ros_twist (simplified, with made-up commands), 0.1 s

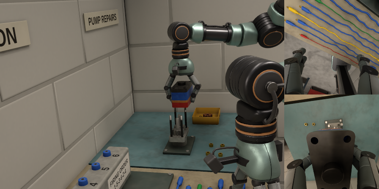R 460 -445 179, -1 0 -100, 87 -49 -1, 49, tips 0 -33 145, 12 33 146, -12 33 146. L 546 236 162, 0 0 -100, 0 -100 0, 126, tips 0 75 145, 12 -74 147, -12 -74 147. Base. Camera 789 687 521, -15 -95 -26, -98 18 -8

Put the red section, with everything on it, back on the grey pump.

right_twist: {linear: {x: 0.069, y: 0.018, z: -0.041}, angular: {x: -0.04, y: -0.06, z: 0.21}}
right_gripper: {position: 0.034}
right_thumb: {thumb_x: 0.000, thumb_y: 0.000, thumb_z: 0.000}
right_index: {index_x: 0.000, index_y: 0.000, index_z: 0.000}
right_middle: {middle_x: 0.000, middle_y: 0.000, middle_z: 0.000}
left_twist: {linear: {x: 0.000, y: 0.000, z: 0.000}, angular: {x: 0.00, y: 0.00, z: 0.00}}
left_gripper: {position: 0.126}
left_thumb: {thumb_x: 0.000, thumb_y: 0.000, thumb_z: 0.000}
left_index: {index_x: 0.000, index_y: 0.000, index_z: 0.000}
left_middle: {middle_x: 0.000, middle_y: 0.000, middle_z: 0.000}
cmd_vel: {linear: {x: 0.000, y: 0.000}, angular: {z: 0.00}}
